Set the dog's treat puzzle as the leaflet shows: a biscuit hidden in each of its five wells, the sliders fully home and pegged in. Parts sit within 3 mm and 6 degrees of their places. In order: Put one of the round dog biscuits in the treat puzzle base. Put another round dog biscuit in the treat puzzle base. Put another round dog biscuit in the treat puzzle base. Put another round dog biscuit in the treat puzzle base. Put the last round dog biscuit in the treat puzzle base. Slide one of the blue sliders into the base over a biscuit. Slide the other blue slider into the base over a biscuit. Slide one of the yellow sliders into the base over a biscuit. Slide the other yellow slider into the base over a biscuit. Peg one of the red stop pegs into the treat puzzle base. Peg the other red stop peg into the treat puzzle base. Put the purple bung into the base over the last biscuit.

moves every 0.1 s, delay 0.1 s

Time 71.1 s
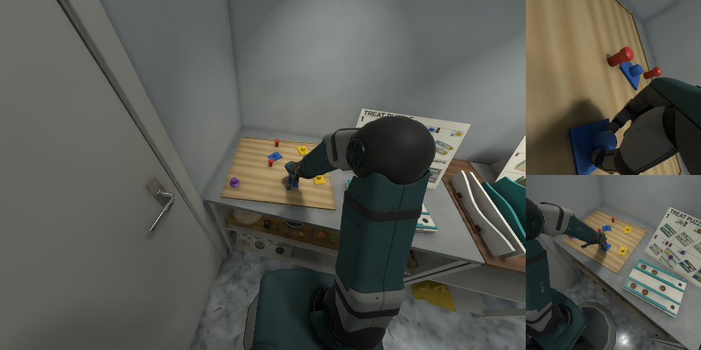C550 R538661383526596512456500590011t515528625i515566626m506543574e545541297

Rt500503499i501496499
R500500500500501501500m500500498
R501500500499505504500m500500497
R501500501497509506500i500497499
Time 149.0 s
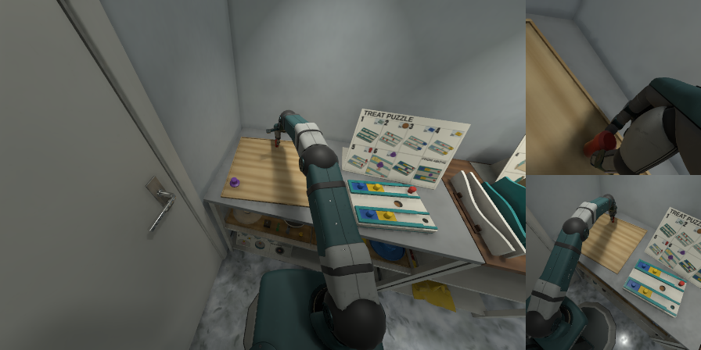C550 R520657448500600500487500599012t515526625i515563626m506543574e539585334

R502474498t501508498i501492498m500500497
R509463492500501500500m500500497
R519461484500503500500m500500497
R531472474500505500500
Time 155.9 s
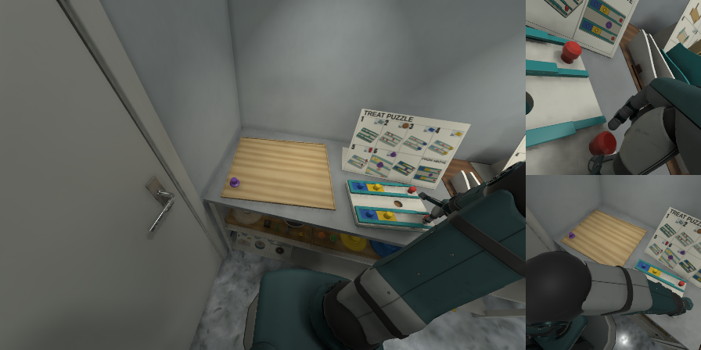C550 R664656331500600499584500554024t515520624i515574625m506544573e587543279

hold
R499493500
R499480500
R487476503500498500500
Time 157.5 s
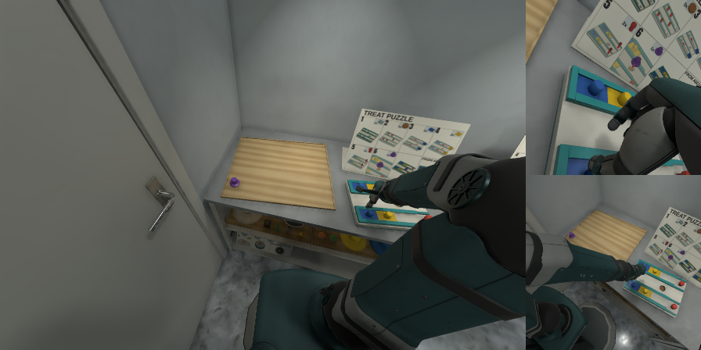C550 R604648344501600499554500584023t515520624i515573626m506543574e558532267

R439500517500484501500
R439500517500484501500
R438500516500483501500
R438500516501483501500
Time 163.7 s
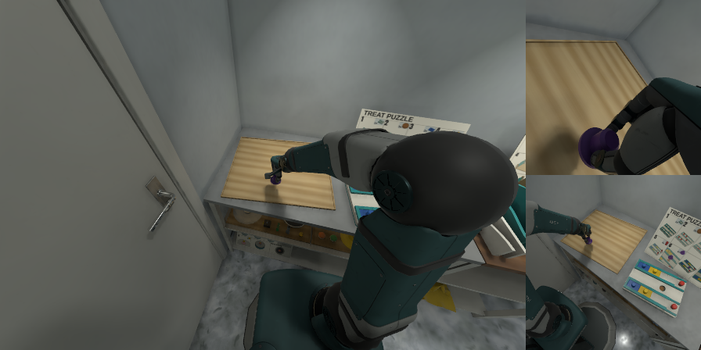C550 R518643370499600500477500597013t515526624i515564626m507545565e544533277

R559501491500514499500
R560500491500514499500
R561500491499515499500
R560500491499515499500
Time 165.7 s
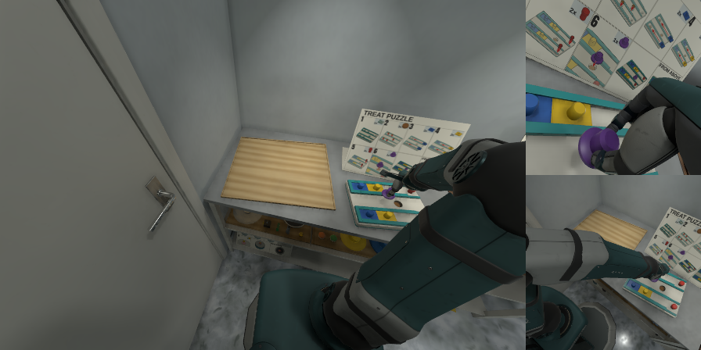C550 R635643352500600500569500573013t515526624i515564626m507545565e572537278

R530520493
R515518496500502499500
R506509497
R502503498
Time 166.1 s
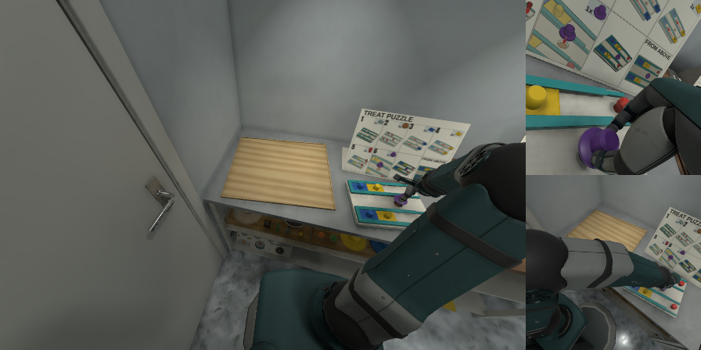C550 R645650350500600500573500568013t515526624i515564626m507545565e577540282

hold
hold
hold
R502503500
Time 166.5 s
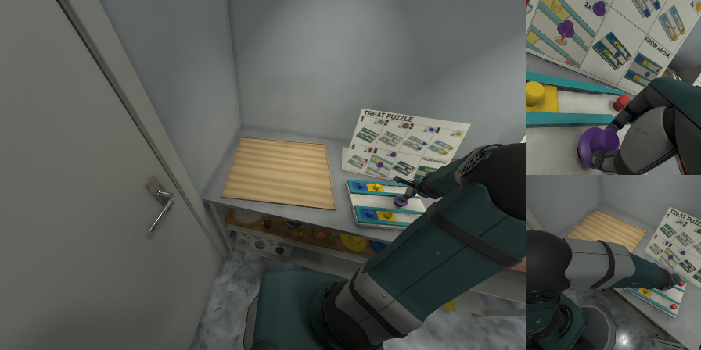C550 R645650350500600500573500568013t515526624i515564626m507545565e578540282

R503507501
R502509501
R501507500
R500505500
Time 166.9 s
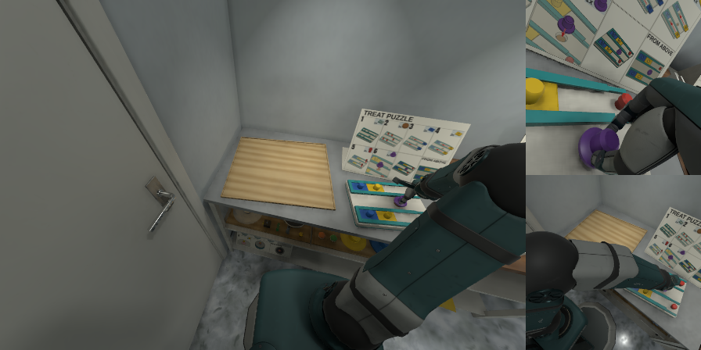C550 R646653350500600500573500568013t515526624i515564626m507545565e579541283

R500504500
R500504500
R500503500
R500503500
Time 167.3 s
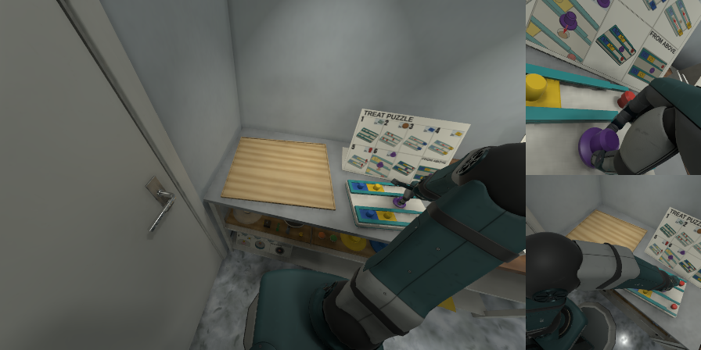C550 R646655350500600500573500568013t515526624i515564626m507545565e580542284

R500504500
hold
hold
hold
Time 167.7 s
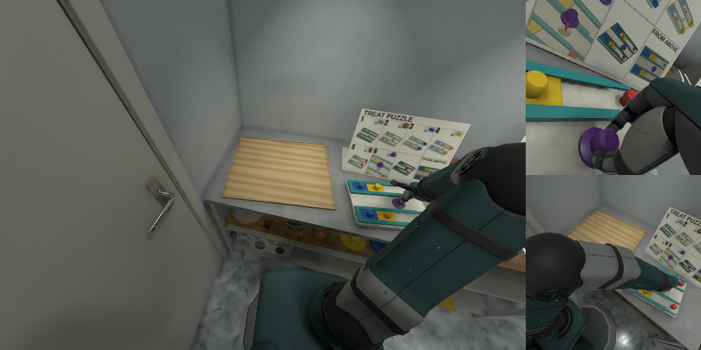C550 R646656350500600500573500568013t515526624i515564626m507545565e581542285

Rt500504499i500496499
Rt500499500i500499500
Rt500498500i500502500
Rt500496500i500504500
Rt500490500i500513499m500500502
Rt500488500i500514499m500501503
Rt500494500i500510500m500499506
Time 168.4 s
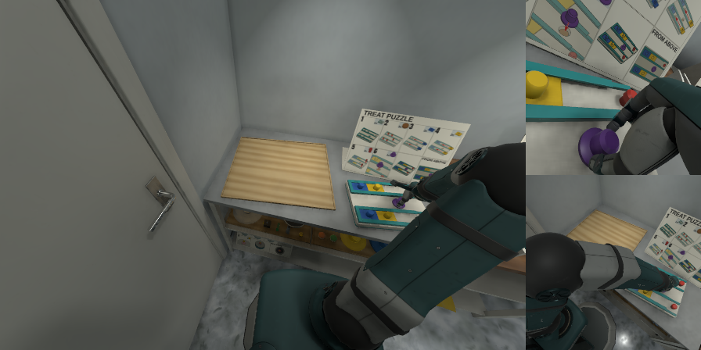C550 R646656350500600500573500568024t515519624i515572626m507545566e581542285

Ri500504500m500499507
Rm500499505
Rm500500503
hold
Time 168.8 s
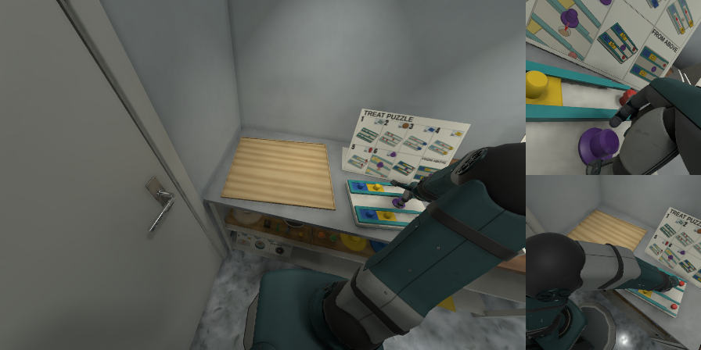C550 R646656350500600500573500568031t515515624i515579625m507544573e581542285

hold
R500494500
R500485500
R499473499
R498463498
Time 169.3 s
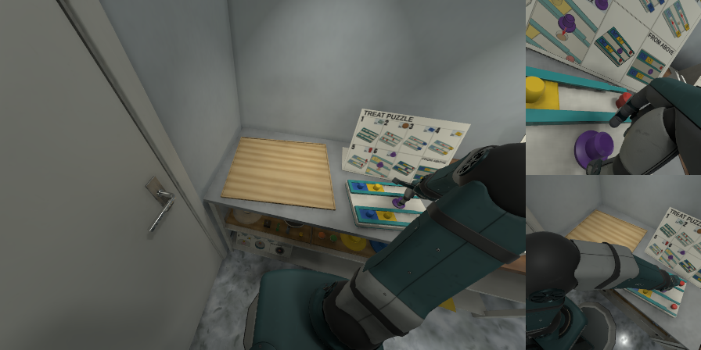C550 R646652350500600500573500568031t515515624i515579625m507544574e580541283

R494458494
R489457489
R484460484
R480465481
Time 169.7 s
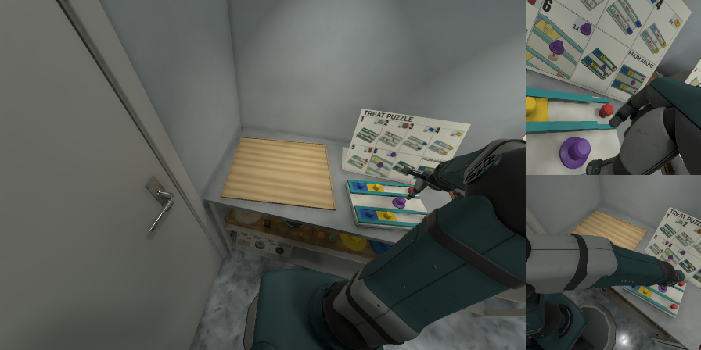C550 R643635347501600500573499568031t515515624i515579625m507544574e571536275

R481472483
R485479486
R491488491
R496494496
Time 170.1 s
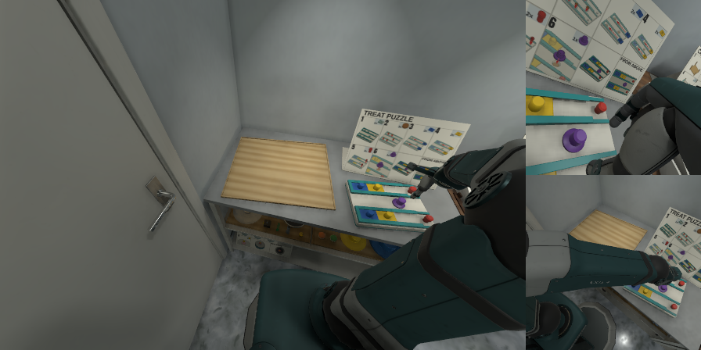C550 R636624340501600500573499568031t515515624i515579625m507544574e559532264

R499499499
hold
hold
hold
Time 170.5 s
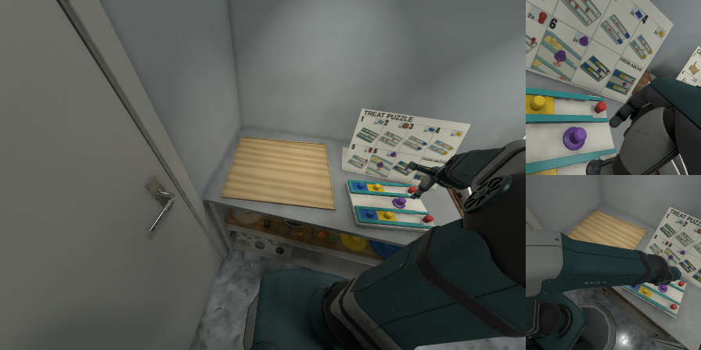C550 R636624340500600500573500568031t515515624i515579625m507544574e558532264

hold
hold
hold
hold
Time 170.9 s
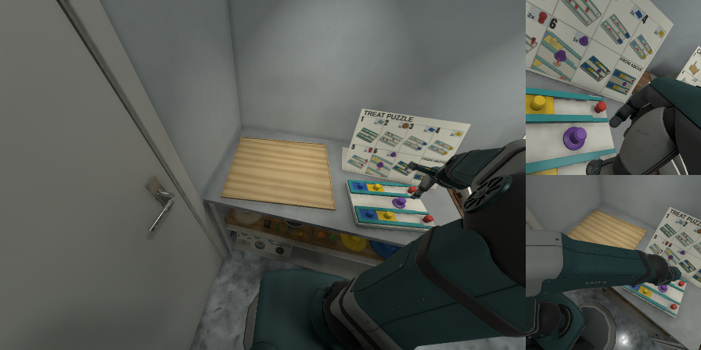C550 R636624340500600500573500568031t515515624i515579625m507544574e559532264

hold
hold
hold
hold
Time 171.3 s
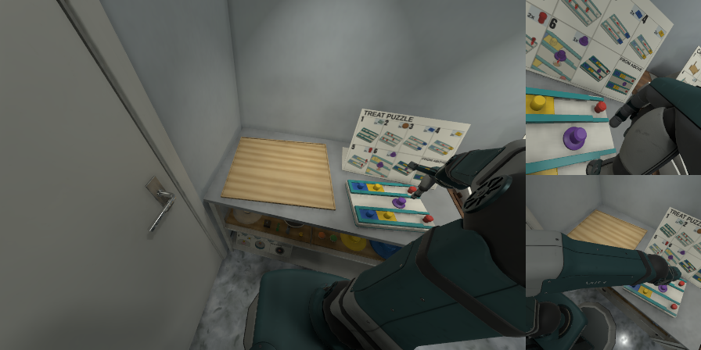C550 R636624340500600500573500568031t515515624i515579625m507544574e559532264

done
